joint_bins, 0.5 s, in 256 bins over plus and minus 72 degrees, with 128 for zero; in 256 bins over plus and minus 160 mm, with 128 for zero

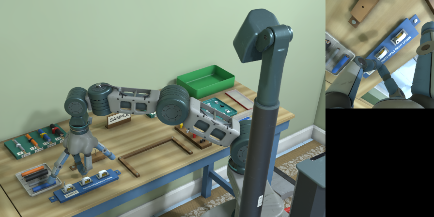R joints 24 -77 55 44 -4 81 -127, 520 368 76, 0 0 -100, -100 -7 0, 0, tips 0 -8 156, 113 0 147, 0 6 156, -112 0 148. Torso joints 472. Base. Camera -677 832 1091, 72 -46 -52, -53 -85 3

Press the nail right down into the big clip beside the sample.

129 127 130 129 130 125 126 0 128 129 128 128 128 128 128 128 128 126 128 127 128 128 128 128
